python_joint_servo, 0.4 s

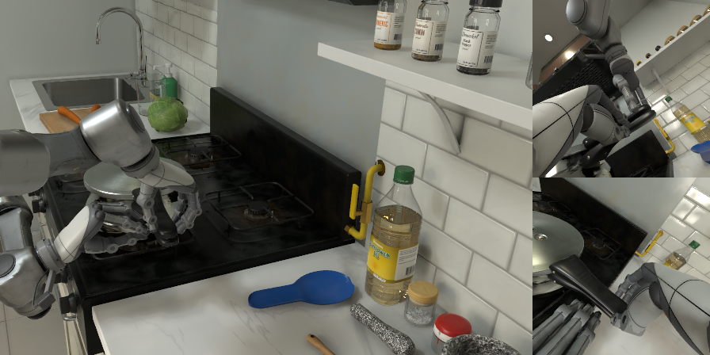R joints 72 79 -82 125 55 -51 73, 619 -260 1081, -7 13 -99, 99 12 -5, 30, tips 15 28 133, 26 74 136, 6 73 135, -12 67 131. L joints 50 -7 -88 67 -62 -95 105, 581 -225 1053, 96 -1 -26, -26 0 -96, 0, tips 17 -44 134, 25 -55 135, 6 -54 135, -12 -55 131. Torso joints 815. Base. Camera 344 -1131 1561, 44 81 -39, 88 -47 4
right.servo_j([1.259, 1.373, -1.435, 2.185, 0.968, -0.887, 1.273])
right.gripper.move(0.030)
right.move_thumb(0.015, 0.028, 0.133)
right.move_index(0.026, 0.074, 0.136)
right.move_middle(0.006, 0.073, 0.135)
right.move_ring(-0.012, 0.067, 0.131)
left.servo_j([0.881, -0.121, -1.533, 1.164, -1.076, -1.653, 1.824])
left.gripper.move(0.000)
left.move_thumb(0.017, -0.044, 0.134)
left.move_index(0.025, -0.055, 0.135)
left.move_middle(0.006, -0.054, 0.135)
left.move_ring(-0.012, -0.055, 0.131)
torso.move(0.815)
base.move(0.000, 0.000, 0.000)

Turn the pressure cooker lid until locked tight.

right.servo_j([1.259, 1.383, -1.438, 2.187, 0.986, -0.863, 1.229])
right.gripper.move(0.008)
right.move_thumb(0.009, 0.069, 0.116)
right.move_index(0.022, 0.046, 0.125)
right.move_middle(0.006, 0.056, 0.129)
right.move_ring(-0.011, 0.061, 0.128)
left.servo_j([0.881, -0.120, -1.533, 1.165, -1.077, -1.654, 1.824])
left.move_thumb(0.018, -0.047, 0.134)
left.move_index(0.024, -0.053, 0.134)
left.move_middle(0.006, -0.054, 0.134)
left.move_ring(-0.012, -0.055, 0.132)
